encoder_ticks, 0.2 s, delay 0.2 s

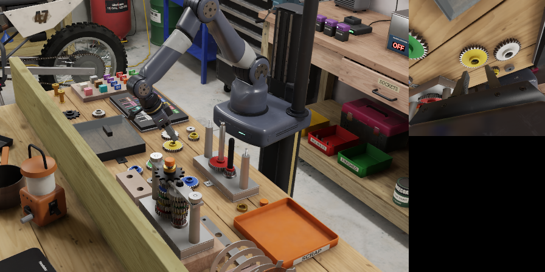R joints 4 47 81 10 81 16, 450 14 56, -46 21 -86, -42 -91 0, 39. Torso joints 514. Base. Camera 1458 1287 959, -59 -65 -49, -75 66 3
2093,2584,2969,2167,2966,2235,39,514,0,0,2048

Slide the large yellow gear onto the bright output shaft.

2093,2616,2975,2169,2930,2227,39,514,0,0,2048
